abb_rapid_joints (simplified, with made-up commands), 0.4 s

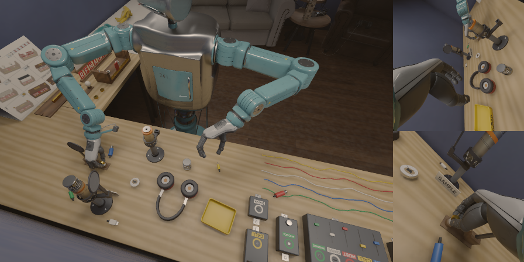R joints 100 43 -119 101 43 -49 83, 564 -218 45, 0 0 -100, 100 2 0, 6, tips 15 36 124, 21 58 125, 4 57 125. L joints 103 80 -91 123 90 -42 -25, 487 268 231, 39 2 -92, -44 88 -17, 42, tips 15 -18 125, 21 -75 126, 4 -76 125. Torso joints 283. Base. Camera 834 302 823, -58 -15 -80, -26 97 0
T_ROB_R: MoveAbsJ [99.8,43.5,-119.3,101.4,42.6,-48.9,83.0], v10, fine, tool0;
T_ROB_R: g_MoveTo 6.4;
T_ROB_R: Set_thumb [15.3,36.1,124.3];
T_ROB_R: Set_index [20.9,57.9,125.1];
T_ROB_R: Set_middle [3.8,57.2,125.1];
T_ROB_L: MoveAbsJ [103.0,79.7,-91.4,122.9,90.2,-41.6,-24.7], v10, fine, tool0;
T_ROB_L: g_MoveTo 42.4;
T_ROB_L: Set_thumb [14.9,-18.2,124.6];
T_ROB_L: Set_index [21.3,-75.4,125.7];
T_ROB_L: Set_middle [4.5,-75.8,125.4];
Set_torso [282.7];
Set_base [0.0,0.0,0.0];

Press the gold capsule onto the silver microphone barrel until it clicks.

T_ROB_R: MoveAbsJ [101.0,44.0,-119.0,102.4,44.0,-49.7,82.1], v30, fine, tool0;
T_ROB_R: g_MoveTo 0.0;
T_ROB_R: Set_thumb [16.3,43.9,122.0];
T_ROB_R: Set_index [20.9,53.9,124.1];
T_ROB_R: Set_middle [3.8,54.7,123.7];
T_ROB_L: Set_thumb [15.0,-18.0,124.6];
T_ROB_L: Set_index [21.2,-75.5,125.7];
T_ROB_L: Set_middle [4.5,-75.9,125.3];
Set_base [0.1,0.0,0.0];
